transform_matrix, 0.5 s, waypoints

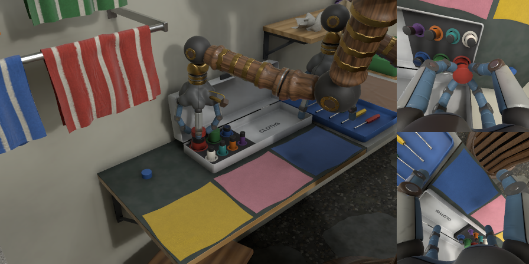R 402 -65 950, 0 0 -100, 0 100 0, 195, tips 0 -110 179, 109 0 179, 0 109 179, -109 0 179. L 631 289 889, 6 0 -100, -81 58 -5, 43, tips 0 32 178, 32 0 178, 0 -31 178, -31 0 178. Base. Camera -261 929 1541, 70 -50 -52, -60 -80 -5
right matrix: -1.000 0.000 -0.002 0.402 0.000 1.000 -0.001 -0.065 0.002 -0.001 -1.000 0.950; gripper: 0.195; thumb: 0.000 -0.110 0.179; index: 0.109 0.000 0.179; middle: 0.000 0.109 0.179; ring: -0.109 0.000 0.179
left matrix: -0.579 -0.813 0.065 0.631 -0.815 0.580 0.000 0.289 -0.038 -0.053 -0.998 0.889; gripper: 0.043; thumb: 0.000 0.032 0.178; index: 0.032 0.000 0.178; middle: 0.000 -0.031 0.178; ring: -0.031 0.000 0.178
base: 0.000 0.000 0.000

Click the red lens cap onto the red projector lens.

right matrix: -1.000 0.000 -0.001 0.402 0.000 1.000 0.000 -0.065 0.001 0.000 -1.000 0.950
left matrix: -0.578 -0.813 0.068 0.638 -0.815 0.580 -0.001 0.284 -0.039 -0.056 -0.998 0.879; gripper: 0.029; thumb: 0.000 0.014 0.169; index: 0.005 0.000 0.163; middle: 0.000 -0.004 0.164; ring: -0.004 0.000 0.163
